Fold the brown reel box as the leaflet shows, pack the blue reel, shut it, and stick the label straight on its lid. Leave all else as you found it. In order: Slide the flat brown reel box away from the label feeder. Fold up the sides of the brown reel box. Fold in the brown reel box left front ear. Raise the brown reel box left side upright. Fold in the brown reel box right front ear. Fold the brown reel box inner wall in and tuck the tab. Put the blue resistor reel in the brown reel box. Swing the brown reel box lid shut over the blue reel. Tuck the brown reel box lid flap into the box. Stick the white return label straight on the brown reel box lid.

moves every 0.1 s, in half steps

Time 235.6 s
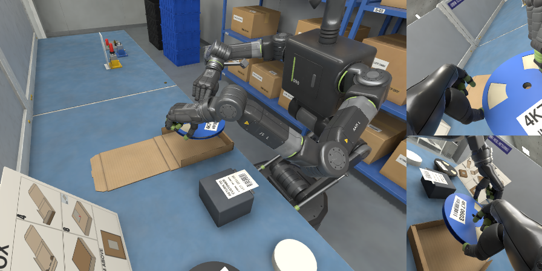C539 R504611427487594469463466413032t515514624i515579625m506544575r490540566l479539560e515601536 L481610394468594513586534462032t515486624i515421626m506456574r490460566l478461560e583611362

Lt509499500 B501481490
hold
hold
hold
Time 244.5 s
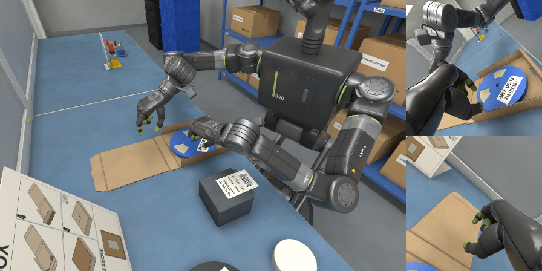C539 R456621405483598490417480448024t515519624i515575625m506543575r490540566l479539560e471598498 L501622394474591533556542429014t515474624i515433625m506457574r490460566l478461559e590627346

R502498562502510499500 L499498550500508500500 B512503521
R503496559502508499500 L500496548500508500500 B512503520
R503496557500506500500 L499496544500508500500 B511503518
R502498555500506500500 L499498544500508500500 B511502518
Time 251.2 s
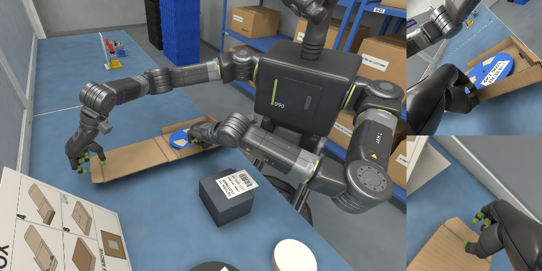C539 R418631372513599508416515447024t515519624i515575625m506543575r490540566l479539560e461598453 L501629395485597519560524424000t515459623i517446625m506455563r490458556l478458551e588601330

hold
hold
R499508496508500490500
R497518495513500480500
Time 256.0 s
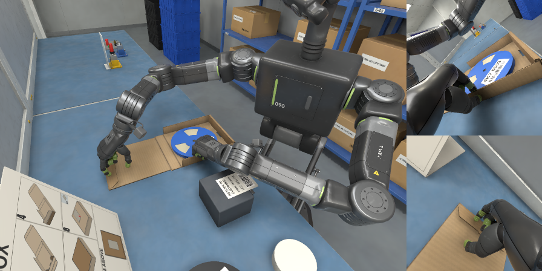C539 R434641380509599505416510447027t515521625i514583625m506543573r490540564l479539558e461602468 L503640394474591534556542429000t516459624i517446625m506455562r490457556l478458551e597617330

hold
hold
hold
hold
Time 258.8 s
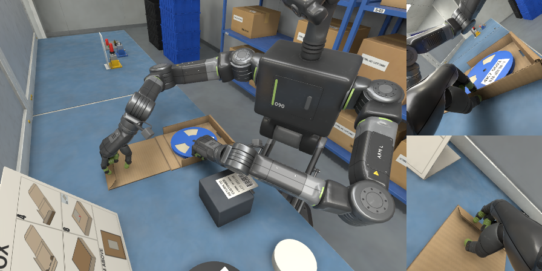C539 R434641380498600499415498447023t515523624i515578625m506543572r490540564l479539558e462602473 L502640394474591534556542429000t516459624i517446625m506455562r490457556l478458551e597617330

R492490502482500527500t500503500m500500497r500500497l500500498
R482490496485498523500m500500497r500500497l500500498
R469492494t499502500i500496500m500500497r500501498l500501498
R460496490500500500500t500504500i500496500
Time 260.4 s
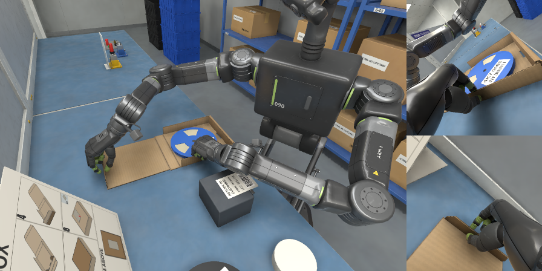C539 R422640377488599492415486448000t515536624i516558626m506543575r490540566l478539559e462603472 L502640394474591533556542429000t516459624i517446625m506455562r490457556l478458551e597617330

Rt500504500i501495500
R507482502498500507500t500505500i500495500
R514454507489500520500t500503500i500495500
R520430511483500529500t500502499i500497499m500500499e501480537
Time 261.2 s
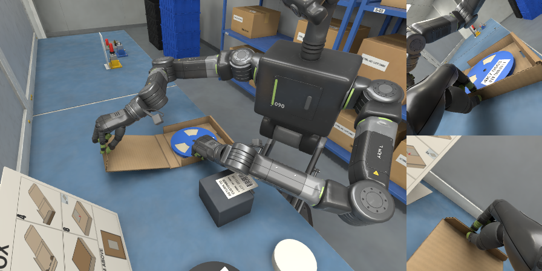C539 R427620380459587475425451455000t515538624i517551625m506544571r490540563l479539557e463599482 L502640394474591533556542429000t516459624i517446625m506455562r490457556l478458551e597617330

R542434518481500532500t501512496m500500497r500500497l500500498
R544436519481500532500i502493496m500500497r500500497l500500498
R547440521481500530500i502491496m500500497r500500497l500500498
R550444524481500532500
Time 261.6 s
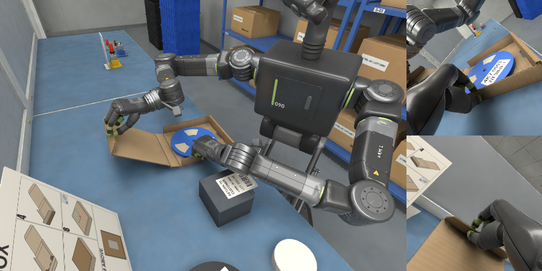C539 R436606384441572464438431463000t516540624i517554625m506544567r491540559l479540554e464597488 L502640394474591533556542429000t516459624i517446625m506455562r490457556l478458551e597617330

R552448526481500532500t500508497m500500497r500501498l500501498
R556452525481500532500
R559454526481500532500m500500497r499501498l500501498
R549464522484500525500
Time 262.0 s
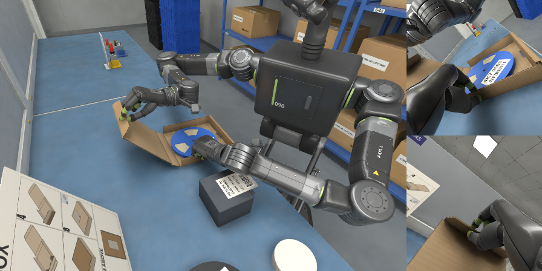C539 R446596389427552456456414473000t515540623i517554625m506544564r490541557l479541552e465597491 L502640394474591533556542429000t516459624i517446625m506455562r490457556l478458551e597617330

hold
R507494502t501508497i501490496m500501499r500502499l500501499
hold
hold
hold
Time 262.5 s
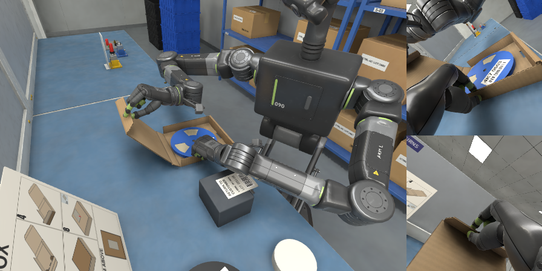C539 R447595390425549455458413475000t515540623i516553625m507545563r490543556l478542551e466598492 L502640394474591533556542429000t516459624i517446625m506455562r490457556l478458551e597617330

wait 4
R502496499 L501498498
R498496494 L498498494 B497500500
R495498489 L495498489 B493500500
R494496485 L492496486 B490500500
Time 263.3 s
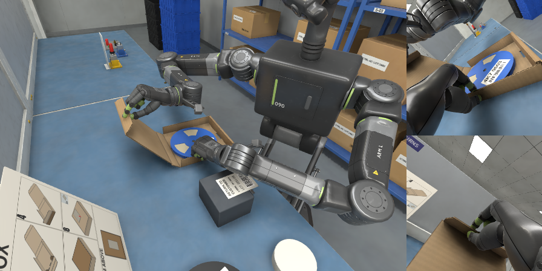C539 R447596389425549455458413475000t515540623i516553625m507545563r490543556l478542551e466598492 L502640393474591533556542429000t516459624i517446625m506455562r490457556l478458551e598617331

R492494484 L490496484 B488500500
R488496478 L486496479 B486500500
R486498477 L484498477 B485500500
R488496476 L486498477 B486500500
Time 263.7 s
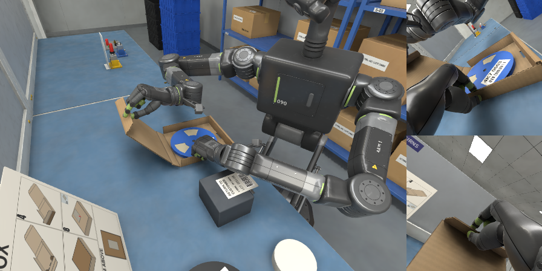C539 R447595389425549455458413475000t515540623i516553625m507545563r490543556l478542551e468600492 L502640394474591533556542429000t516459624i517446625m506455562r490457556l478458551e599617337

R488498478 L486498479t505486495 B487500500
R489498480 L489498480 B488500500
R492498486 L490498486 B490500500
R496496491 L496498491 B493500500
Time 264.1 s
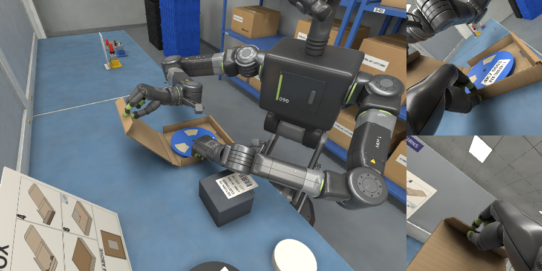C539 R447595389425549455458413475000t515540623i516553625m507545563r490543556l478542551e470602493 L502640394474591533556542429000t516459624i517446625m506455562r490457556l478458551e601617342

L499498496
R501498498
L501498498
hold
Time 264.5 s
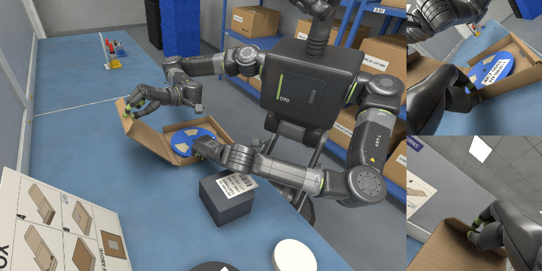C539 R447596389425549455458413475000t515540623i516553625m507545563r490543556l478542551e471603493 L502640394474591534556542429000t516459624i517446625m506455562r490457556l478458551e601617342

hold
R504496501
R502498493 L503496495 B499500498
R503498479500498500500 L502498485500498500500 B496500494
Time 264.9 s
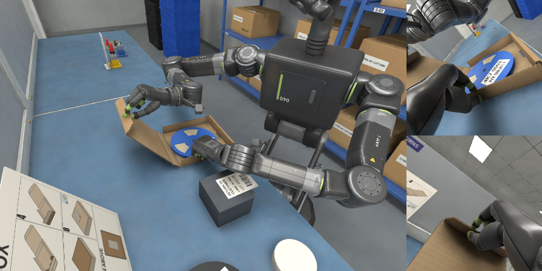C539 R447596389425549455458413475000t515540623i516553625m507545563r490543556l478542551e471603493 L502640394474591533556542429000t516459624i517446625m506455562r490457556l478458551e601617342

R503496464500494500500 L501498473500494500500 B492501489
R503494456500494500500 L501496465500494500500 B489502485
R505494447500492500500 L501496458500492500500 B487502482
R503496439500492500500 L502498454500492500500 B486502481
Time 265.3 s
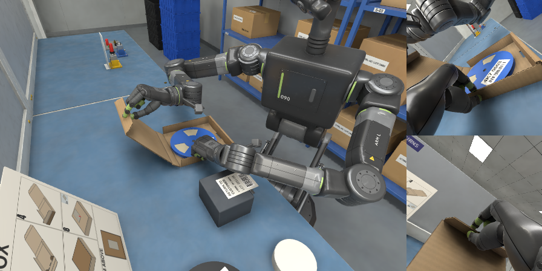C539 R447595389426549455458413475000t516540623i516553625m507545563r490543556l478542551e474606493 L502640393474591533556542429000t516459624i517446625m506455562r490457556l478458551e601616344

R501498440501492502500 L500498454500492500500 B486501481
R502498444499494502500 L501498456501494502500 B487501482
R502498454498494501500e497504464 L501498465501494502500 B489501485
R502498468e496498476 L500498475 B492501489
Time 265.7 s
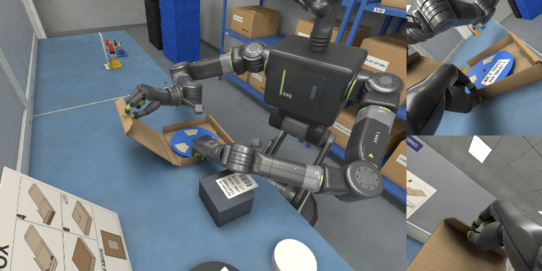C539 R447596390425549455458413475000t516540623i516553625m507545563r490543556l478542551e479609494 L502640394474591533556542429000t516459624i517446625m506455562r490457556l478458551e602617347

R503496481500496500500e498500486 L500498485
R505498486 L504498491500498500500 B498500497
R504498482500496500500 L505498488500496500500 B498500496
R507496473500496500500 L507498480500496500500 B497500491
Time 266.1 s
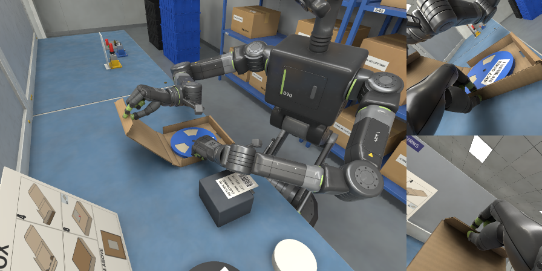C539 R447596389426549454458413475000t516540623i516553625m507545563r490543556l478542551e481609494 L502640393474591533556542429000t516459624i517446625m506455562r490457556l478458551e602616347

R513494463501494502500 L509496473500494500500 B495500486
R513496453501494502500 L511496464500492500500 B493500482
R513496447500492500500 L512498460500492500500e519494487 B491500480
R512494443500492500500 L512496458500492500500e519494487 B491500479
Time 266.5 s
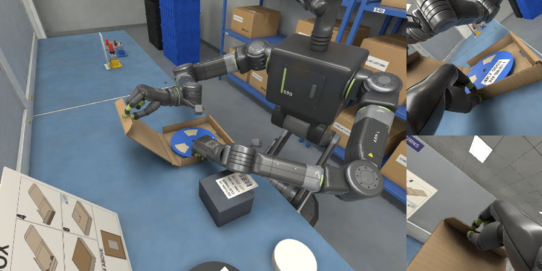C539 R447596389425549455458413475000t516540623i516553625m507545563r490543556l478542551e484611494 L502640394474591533556542429000t516459624i517446625m506455562r490457556l478458551e602616347

R512496445500492500500 L510496458500492500500e517496487 B492500480
R511498449500492500500 L509498463500492500500e516500490 B493500482
R510498458 L508498469e514500492 B494500485
R509496471498496501500 L507498478501496502500e511500495 B495500489
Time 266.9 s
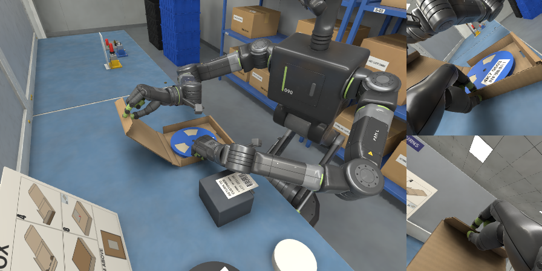C539 R447596389426549455458413475000t516540623i516553625m507545563r490543556l478542551e488612495 L502640394474591533556542429000t516459624i517446625m506455562r490457556l478458551e601615348

R507496486
L503498497
hold
hold
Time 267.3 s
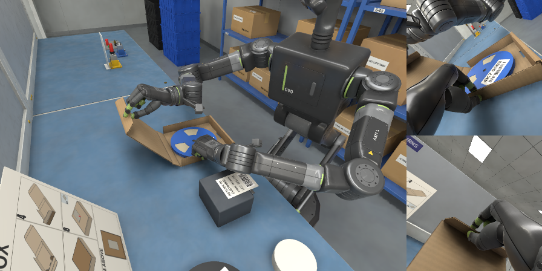C539 R447596389425549455458413475000t516540623i516553625m507545563r490543556l478542551e489612495 L502640394474591533556542429000t516459624i517446625m506455562r490457556l478458551e602615348

hold
hold
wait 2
R504498493 L503496495 B499500498
R506496482500498500500 L507496486500498500500 B498500494
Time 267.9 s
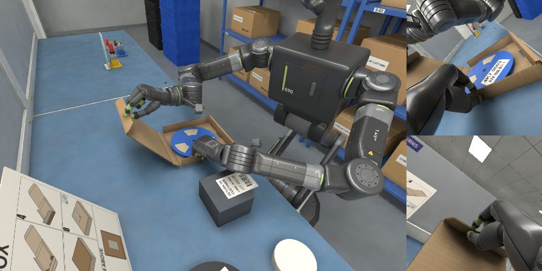C539 R447596389425549455458413476000t516540623i516553625m507545563r490543556l478542551e489612495 L502640394474591533556542429000t516459624i517446625m506455562r490457556l478458551e602615348

R510496468500494500500 L508496475500494500500 B496500489
R512496458500492500500 L510498468500492500500 B494500485
R514498451500492500500 L512498466500492500500 B493500482
R514496453501494502500 L514496465501494502500 B493500482
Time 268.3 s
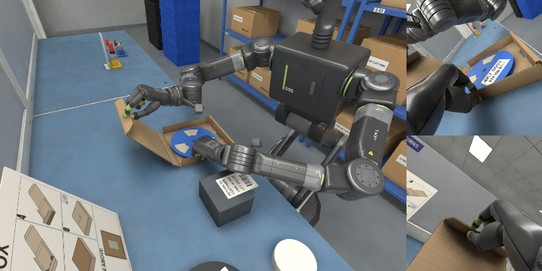C539 R447596389426549454458413475000t516540623i516553625m507545563r490543556l478542551e492612495 L502640393474591533557542429000t516459624i517446625m506455562r490457556l478458551e602615348

R512496460500494500500 L511498470501494502500 B494500484
R508498469 L507498478 B496500489
R504498484e499494488 L503498489 B498500494
R503498487501498502500 L504498491500498500500 B499500496
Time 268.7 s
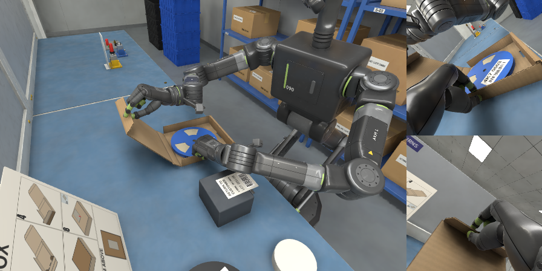C539 R448595389426549455457413475000t516540623i516553625m507545563r490543556l478542551e495612494 L503639394473590533556543429000t516459624i517446625m506455562r490457556l478458551e602616348

R506498482501496502500t500508497i502490496 L504498484500496500500 B498500494
R510496468500494500500 L508498475500494500500 B496499489
R514496457500494500500 L512498468500494500500 B494499485
R514494453498494501500 L514496465500494500500 B493499482
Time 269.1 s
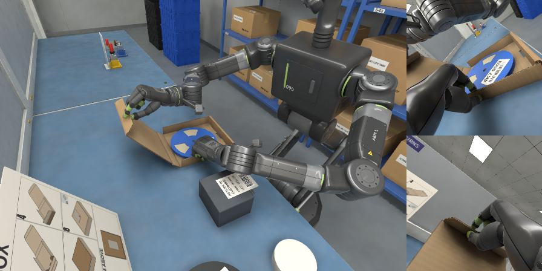C539 R447596389426549455458413475000t516540623i517553625m507545563r490543556l478542551e497612495 L502640393474591533556542429000t516459624i517446625m506455562r490457556l478458551e602616348

R513496453498494501500 L512496468500494500500 B494500482
R510496460500494500500 L509498471500494500500e514494490 B494500484
R508498469500494500500 L507498478500496500500 B496500488
R506498484 L505498488
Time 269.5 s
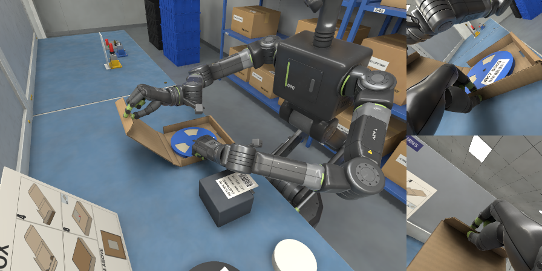C539 R447595389425549455458413476000t516540623i517553625m507545563r490543556l478542551e501612495 L502640394474591533556542428000t516459624i517446625m506455562r490457556l478458551e602615348

R505498488500498500500 L504498491502498499500 B499500496
R505498480500496500500e500492484 L504498484502496499500 B498499494
R510496466e501490473 L508496475500494500500 B496499489
R514494459500494500500 L512496468498492501500 B494499485
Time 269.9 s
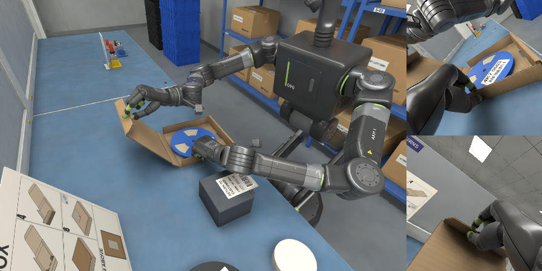C539 R447596389426549455458413476000t516540623i517553625m507545563r490543556l478542551e502611494 L502640393474591534556542429000t517459624i517446625m506455562r490457556l478458551e602615348

R514496453500492500500 L513498463500492500500 B493499482
R514496453501492502500 L514496465501494502500 B493499482
R510498460500494500500 L511498470500494500500 B494499484
R509498471500496500500 L507498478500496500500 B496499488
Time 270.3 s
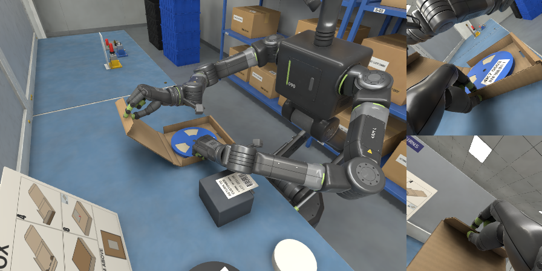C539 R448596389425549455458413475000t516540623i517553625m507545563r490543556l478542551e507610494 L503640394474591533556542429000t516459624i517446625m506455562r490457556l478458551e602615348

R504496484 L503498489
R503498487500498500500 L502498491500498500500 B499500497
R505498480500496500500 L504498484500496500500 B498500494
R510496468500494500500 L508498475500494500500 B496499488
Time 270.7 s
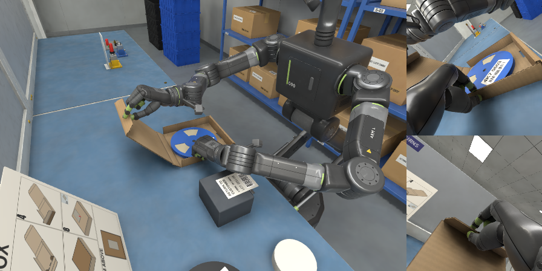C539 R447596388426549455457413475000t516540623i517553625m507545563r490543556l478542551e508610493 L502640393474591533556542429000t517459624i517446625m506455562r490457556l478458551e602615348

R514494459498494501500e509488464 L512496468500494500500 B494499484
R514494453498494501500 L512496466500492500500 B493499482
R514496453501494502500 L512498466501492502500 B494498483
R512500458500494500500 L511500470500494500500 B495498485
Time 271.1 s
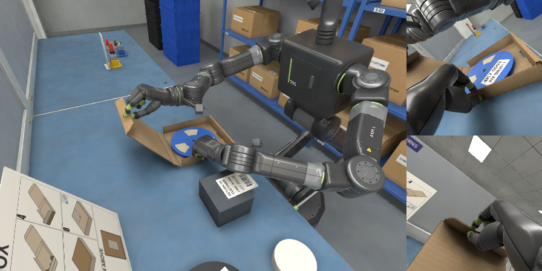C539 R448595389425549455458413476000t515540623i517553625m507545563r490543556l478542551e513608493 L503639394474590534556543429000t517459624i517446625m506455562r490457556l478458551e602614349

R507498471500494500500 L507498478500496500500e510494491 B496499488
R503496487
R503496497 L503496497
hold
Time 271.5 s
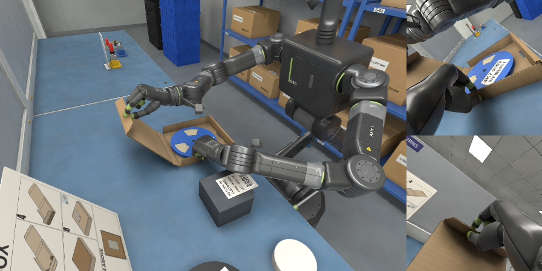C539 R447595389425549455458413475000t515539623i517553625m507545563r490543556l478542551e515607492 L502640394474590534556543429000t517459624i517446625m506455562r490457556l478458551e602614349

L501498502
hold
hold
R529486517493500512500 Lt503486494
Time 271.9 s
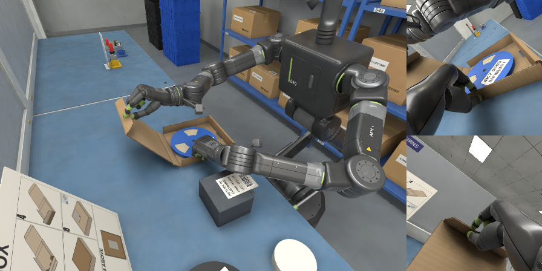C539 R448595389425548455458412476000t515539623i517553625m507545563r490543556l478542551e515607492 L502640394474590534556543429000t517459624i517445625m506455562r490457556l478458551e602614349

R556476531484498527500
R570472537480498532500
R570474537480500532500e506542538 Lt502490496i501512495
R574478538481500530500 Lt501496499i501504499
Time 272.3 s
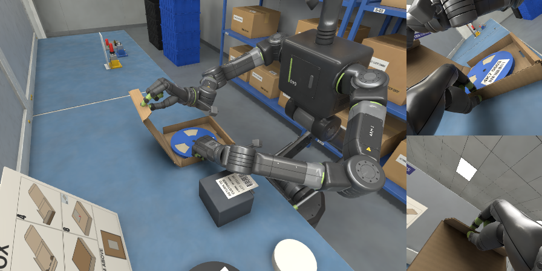C539 R461589396417525449479403488000t515540623i517553625m507545563r490543556l478542551e516616500 L502640394474590534556543429000t516459624i516445625m506455562r490457556l478458551e602614349

R576484538484500527500 Lt500501500i500499500
R579488539489500520500 Lt501501500i501498500
R581492541493500512500e509526533 L502488499t501502500i500498500
R579498541e507522533 L508454490t501502500i500498500
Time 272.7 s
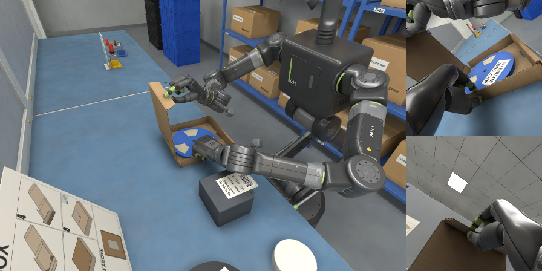C539 R477587403415511448491401495000t515539623i517553625m507545563r490543556l478542551e518623507 L502638393474590534556543429000t517461624i517442625m506455562r490457556l478458551e602613349

R579504539e508522529 L512416476t500507500i499495500m500500502r500501501l500501501
R579512539e511528526 L513406453501500498500t499511500i498490499r500500503
R572514537e514526523 L504416437504498493500t499504500i499497500m500501507r500501504l501502505
R544512526 L473424437508494483500t499501500m500501504r500503504l501501504
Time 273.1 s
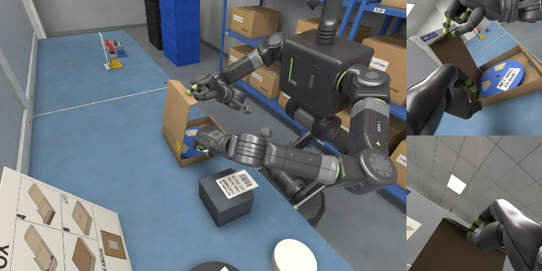C539 R492589410415511448491401495000t515539624i517553625m507545563r490543556l478542551e520628513 L504621382476590535558542431008t516469624i516435625m506456567r490458559l478460554e603605346

L444426451511492479500t499497500i500501500m500501509r500502507l501502507
Rt501510497i501491497 L429432467511494479500t499496500i500504500r500501506
L433440472509494481500i500504500
L439442489509492481500t500497500
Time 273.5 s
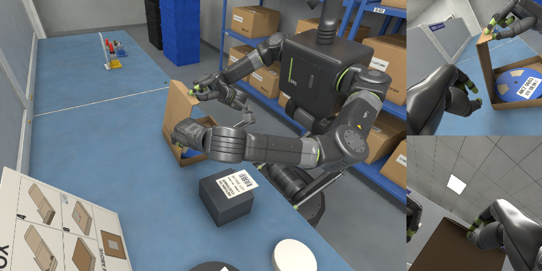C539 R493590411415511448491401495000t516539624i517553625m507545563r490543556l478542551e521629513 L491608375488590542567539437002t515465624i516440625m506457574r490460566l479461559e586594354

L442442524508490483500t500497500i500505500
R501498504 L446446562507490486500t500497499i500504499m500500499
L453456589506490490500t500501500i500501500m500499500
L472468596505492495500t500499500i500502500e489496513
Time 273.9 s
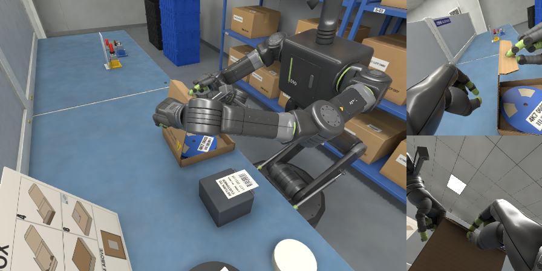C539 R493590411415511448491401495000t515539624i517553625m507545563r490543556l478542551e521629513 L481599385493588546574536443000t515463623i516444625m506457574r490460566l479461559e573584366

L506482594503492497500t500493498i501508498m500500498r500500498l500499499e518516475
L530494575503494497500t500499500i500501500m500501500r499500500l500499500
L528498542t500497500i500503499r499500500
Lt500503501i500497501m500500501r500500501l500500501
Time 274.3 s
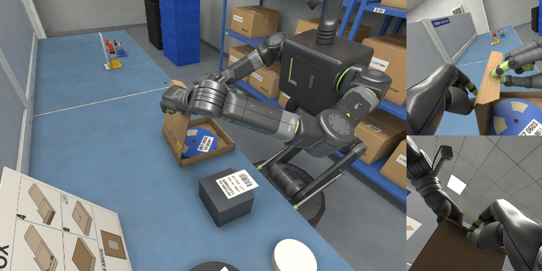C539 R493590411415511448491401495000t515539624i517553625m507545563r490543556l478542551e521629513 L484597400493588548577535447000t515460624i516447625m506457574r489460565l479460559e577587361

L501498504t500502501
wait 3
Li499499500
L502500506t500502500
hold
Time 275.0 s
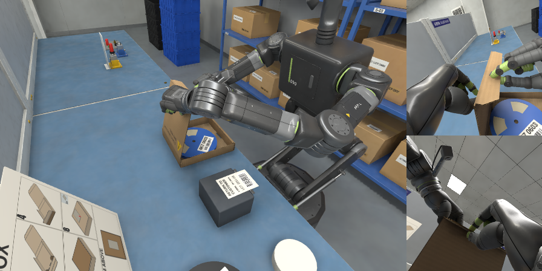C539 R493590411415511448491401495000t515539624i517553625m507545563r490543556l478542551e521629513 L484597400493587548577535447000t515462624i516444625m506457574r490460566l478461560e578588361

Lt501502501
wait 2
Rt501509497i502492497
Rt500504499i500496499
R501498502t500499500i499500500 Lt502502500
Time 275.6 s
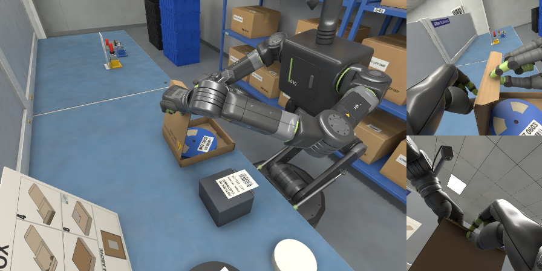C539 R493590411415511448491401495000t516539624i517553625m507545563r490543556l478542551e521629513 L484597400493587548577535447000t514462625i516444625m506457574r490460566l478461560e577588361

Rt500499500i500501500
Rt500498500i500502500
Rt500498500i500502500
Rt500497500i499504500
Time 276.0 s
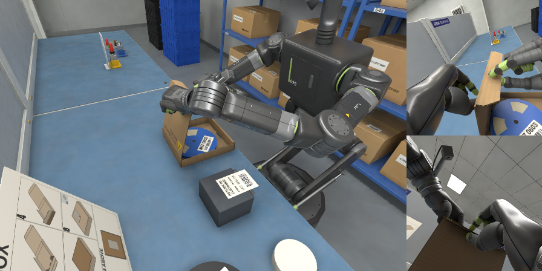C539 R493590411415511448490401494000t515536624i516556625m507545563r490543556l478542551e521629513 L484597400493587548577535447000t515463624i516444625m506457574r490460566l478461560e577588361

Rt500496500i499506500m500498503r500500503l500498504
Ri499506500m500499507r500499504l500499503
Rm500500506r500498507l501498506
Ri500501500m500500503r500499504l501500503
